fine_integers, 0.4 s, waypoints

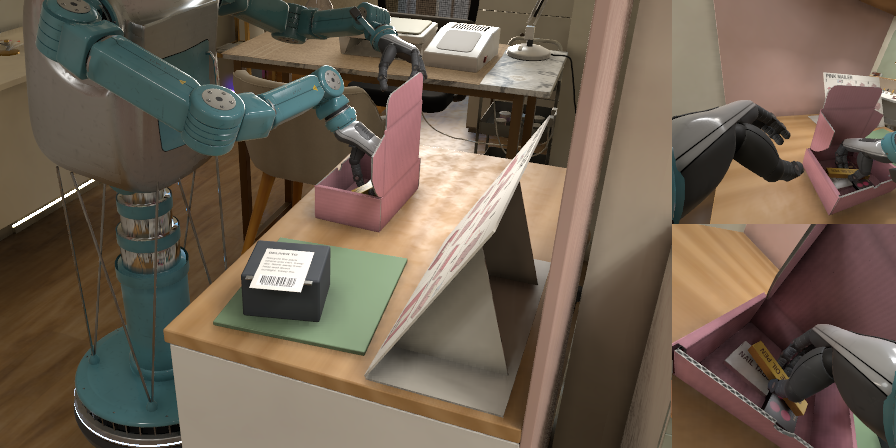R 537 33 854, -1 0 -100, 100 -5 -1, 16, tips 15 28 124, 21 62 124, 3 55 126. L 517 245 1002, 9 -77 -63, -99 0 -14, 41, tips 15 -19 125, 21 -75 126, 5 -74 125. Base. Camera 980 -1252 1486, -33 82 -47, 93 38 1
53652,3325,85366,-22718,-21641,69,1554,1535,2839,12399,2104,6247,12376,289,5540,12608,51713,24472,100243,16798,-17939,9380,4078,1500,-1871,12455,2072,-7465,12586,458,-7434,12538,0,0,0

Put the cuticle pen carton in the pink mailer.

53679,3306,84900,-22704,-21664,19,85,1222,3951,12096,2099,6092,12303,431,4471,12046,51707,24475,100244,16797,-17939,9383,4093,1486,-1889,12451,2068,-7460,12588,460,-7492,12509,-3,1,0
